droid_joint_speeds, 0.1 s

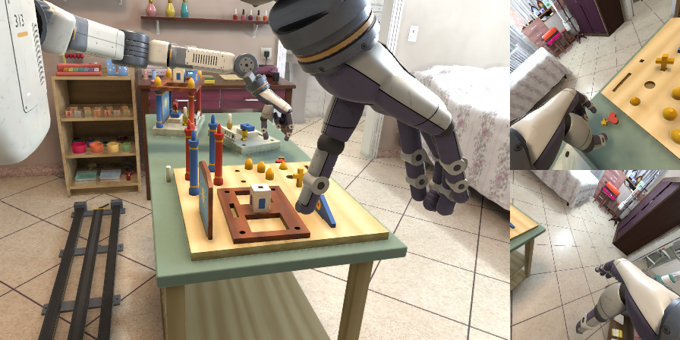R joints 5 110 -2 116 -89 51 -149, 484 -419 286, 0 0 -100, 100 0 0, 96, tips 15 -12 123, 21 106 124, 4 106 125, -13 107 122, -28 104 102. L joints 66 54 -70 66 90 -49 -11, 673 386 82, -4 -10 -99, -95 32 0, 29, tips 15 -17 124, 15 -77 125, 6 -44 75, -10 -40 66, -21 -40 60. Torso joints 671. Base. Camera 294 -704 439, 26 89 -38, 96 -26 5

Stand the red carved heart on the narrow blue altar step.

[0.00, 0.00, 0.00, 0.00, 0.00, 0.00, 0.00, 0.00, 0.000, 0.000, 0.000, 0.000, 0.000, 0.000, 0.000, 0.000, 0.000, 0.000, 0.000, 0.000, 0.000, 0.000, 0.000, -0.12, -0.26, 0.06, -0.30, 0.11, 0.05, -0.37, 0.70, 0.000, 0.000, 0.000, 0.000, 0.000, 0.000, 0.000, 0.000, 0.000, 0.000, 0.000, 0.000, 0.000, 0.000, 0.000, 0.001, 0.000, 0.000, 0.00]
